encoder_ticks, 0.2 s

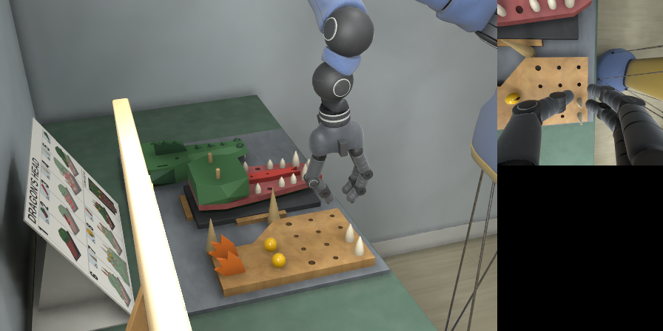R joints 118 15 -109 121 -69 24 10, 554 33 127, -11 -7 -99, -99 -6 11, 21, tips 0 -22 177, 15 21 179, -15 21 178. Torso joints 633. Base. Camera 870 1090 809, -10 -87 -49, -99 13 -3
3385,2220,805,3422,1259,2319,2163,21,0,-22,177,15,21,179,-15,21,178,633,0,0,2048

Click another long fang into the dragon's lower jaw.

3366,2193,828,3403,1265,2319,2291,21,0,-22,176,15,21,179,-15,21,178,635,0,0,2048
